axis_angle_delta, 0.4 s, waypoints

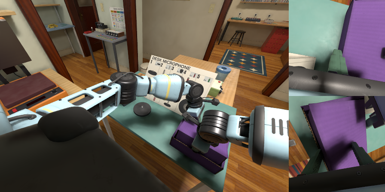R 475 4 912, 33 1 -94, 94 -1 33, 72. L 596 30 872, -1 -44 -90, -100 -1 2, 0. Base. Head 37 42. Camera 149 51 1379, 59 45 -67, 61 -80 0

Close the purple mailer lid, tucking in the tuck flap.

right position: -1.6 0.0 -0.8; rotation: -0.06 1.00 -0.01 3.5; gripper: 9.6
left position: 0.0 0.0 0.0; rotation: -0.17 0.98 -0.12 0.1
base: 0.0 0.0 0.0
